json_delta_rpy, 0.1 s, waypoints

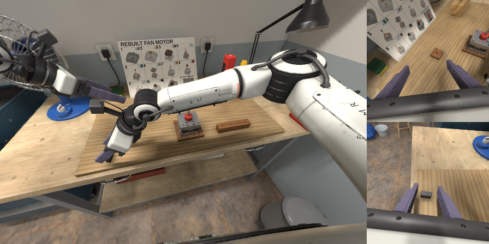R 396 226 970, 5 70 -71, 100 -7 0, 53. L 578 204 1071, 49 -51 -70, -72 -69 0, 102. Base. Camera 150 -10 1331, 69 -9 -72, -12 -99 0

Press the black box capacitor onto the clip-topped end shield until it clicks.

{"right": {"position": {"x": -1.1, "y": 1.7, "z": -21.4}, "rotation": {"roll": -0.1, "pitch": 0.1, "yaw": -0.4}}, "left": {"position": {"x": -0.1, "y": -0.7, "z": -0.3}, "rotation": {"roll": 0.1, "pitch": -0.1, "yaw": -0.3}}, "base": {"forward": -0.1, "left": 0.0, "turn_left": 0.0}}
